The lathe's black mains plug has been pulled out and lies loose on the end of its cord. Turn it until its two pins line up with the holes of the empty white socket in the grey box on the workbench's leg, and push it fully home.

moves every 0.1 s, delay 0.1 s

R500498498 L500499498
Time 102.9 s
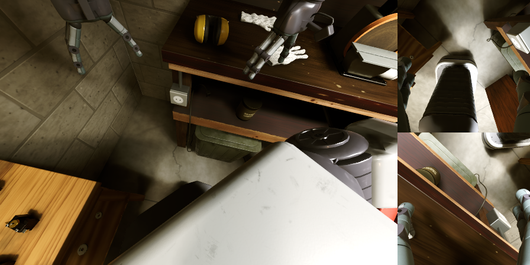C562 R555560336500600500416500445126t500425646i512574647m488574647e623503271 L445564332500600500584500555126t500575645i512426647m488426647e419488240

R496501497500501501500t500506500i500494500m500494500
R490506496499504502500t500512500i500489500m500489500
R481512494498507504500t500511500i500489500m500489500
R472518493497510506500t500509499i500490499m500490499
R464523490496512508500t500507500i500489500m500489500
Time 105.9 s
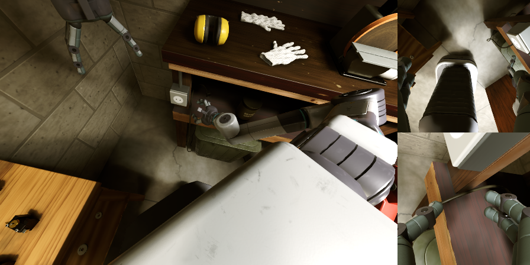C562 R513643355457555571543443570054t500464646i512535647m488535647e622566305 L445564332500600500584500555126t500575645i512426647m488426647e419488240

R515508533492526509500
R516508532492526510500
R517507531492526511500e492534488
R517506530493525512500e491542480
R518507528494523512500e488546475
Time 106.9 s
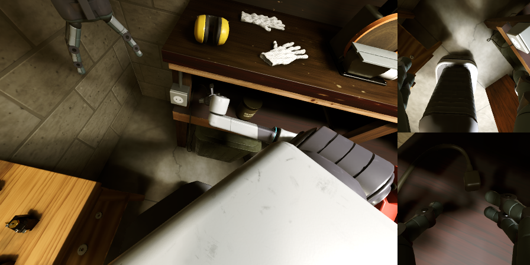C562 R530652384495567574597484520054t500464646i512535647m488535647e612603288 L445564332500600500584500555126t500575645i512426647m488426647e419488240

hold
hold
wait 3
R500496498
hold
hold
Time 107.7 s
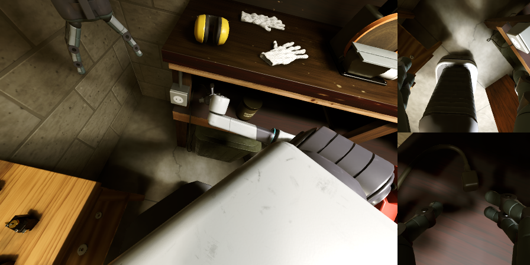C562 R530651384496566575597484519054t500464646i512535647m488535647e611605287 L445564332500600500584500555126t500575645i512426647m488426647e419488240

hold
R502499504499498499500t500501500i500499500m500499500e498501502
R504500509498497498500t500509499i500493499m500493499e497501502
R505502515498496497500t500503500i500497500m500497500e495503503
R505504519498495498500t500508499i500493499m500493499e495500508
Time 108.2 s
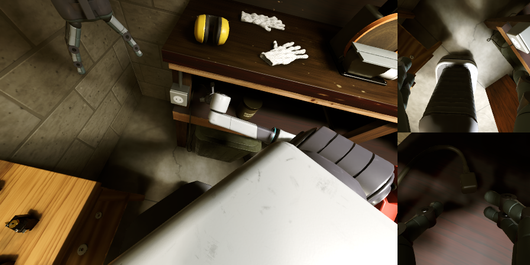C562 R531652387495568574596483522050t500466646i512533647m488533647e611605287 L445564332500600500584500555126t500575645i512426647m488426647e419488240

R503506520498496498500t500499500i500501500m500501500
R499504518i500501500m500501500
R497504514500499500500
R498502509
R499500504
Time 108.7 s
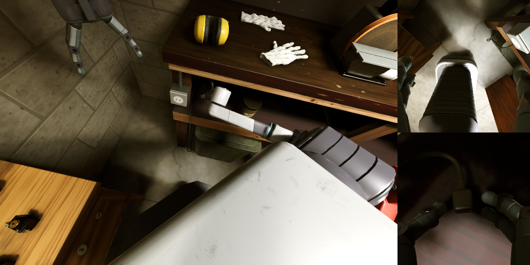C562 R532655397493570571594481528045t500469645i512531646m488531646e608606292 L445564332500600500584500555126t500575645i512426647m488426647e419488240

hold
hold
hold
R499497499t500505500i500495500m500495500
R499497499501499499500t500511500i500489500m500489500
Rt500512500i500488500m500488500
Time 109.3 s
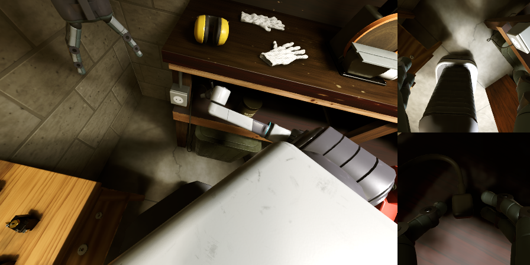C562 R532656398493569572594481528041t500471645i512529647m488529647e607606292 L445564332500600500584500555126t500575645i512426647m488426647e419488240

Rt500511500i500488500m500488500
Rt500510497i500492498m500492498
Rt500523489i500482493m500483493
Rt500536478i500472486m500473486
Rt500534479
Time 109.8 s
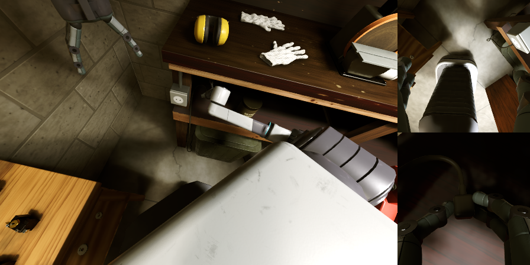C562 R532656398493569572594480528020t500481645i512519646m488518646e607606292 L445564332500600500584500555126t500575645i512426647m488426647e419488240

Rt500535479i500471486m500472487
Ri500470485m500471486
Rt500536478i500469485m500470486
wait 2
R500491496503499498500
R500485492506499496500
R501483485509497491500e506497496
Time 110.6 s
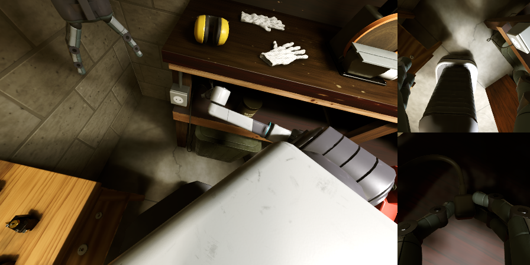C562 R532654398493568573593479529019t500482644i512519646m488518646e607606292 L445564332500600500584500555126t500575645i512426647m488426647e419488240

R500483478510495485500e507495497
R499485470509494479500e506494500
R498486466506493475500e504494503
R498489462503492473500e502495505
R497491462501492474500e500497505
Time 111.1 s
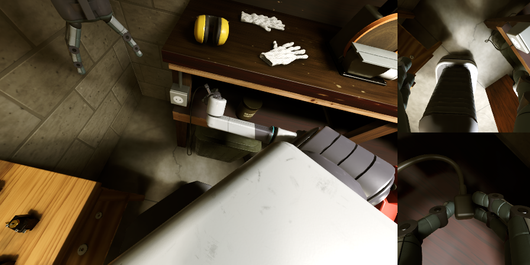C562 R531646383506556582575443533019t500482644i512519646m488518646e612602291 L445564332500600500584500555126t500575645i512426647m488426647e419488240

R495493461500490474500e498499505
R492493463499488475500e497499505
R489493465497486476500e496500506
R485492468496485477500e494502507
R483493471496484478500e492503507
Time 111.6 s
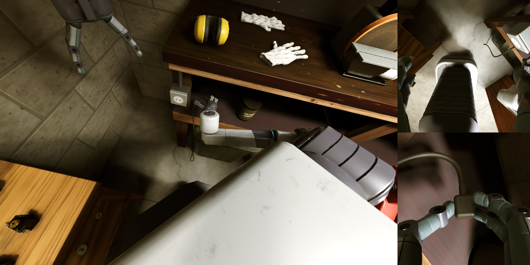C562 R528643365514553584537419545019t500482644i512519646m488518646e611601293 L445564332500600500584500555126t500575645i512426647m488426647e419488240

R481492474496483479500e492504507
R479492474496482479500e490505507
R478493475496481479500e489507507
R478493476496481479500e487507507
R478494477496481479500e485508508
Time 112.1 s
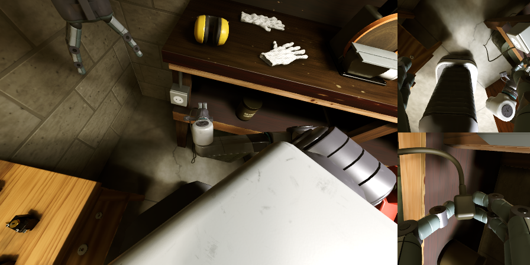C562 R517640351508555583486418555019t500482644i512519646m488518646e607603297 L445564332500600500584500555126t500575645i512426647m488426647e419488240

R477492479497481480500
R477493479497481480500
R477493481497481479500
R476493485497481479500
R475492490497482479500
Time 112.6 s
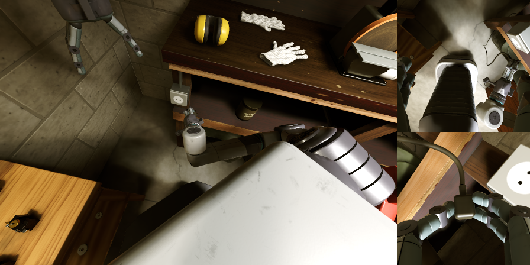C562 R505637340501559581438437546019t500482644i512519646m488518646e598608301 L445564332500600500584500555126t500575645i512426647m488426647e419488240

R475492496498482479500
R475491502498483478500e471502519
R475490508497484478500
R478489510497486479500
R481489510498489481500t500535479
